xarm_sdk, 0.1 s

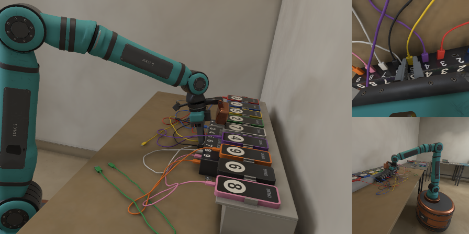R 689 151 42, 24 -6 -97, 25 97 0, 15. Camera 495 -808 513, 8 92 -37, 99 -5 10
arm.set_servo_cartesian([689.0, 150.7, 41.7, 179.9, 14.6, 165.3])
arm.set_gripper_position(115)

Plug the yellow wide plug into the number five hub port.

arm.set_servo_cartesian([691.4, 149.6, 40.8, 180.2, 15.9, 165.3])
arm.set_gripper_position(231)
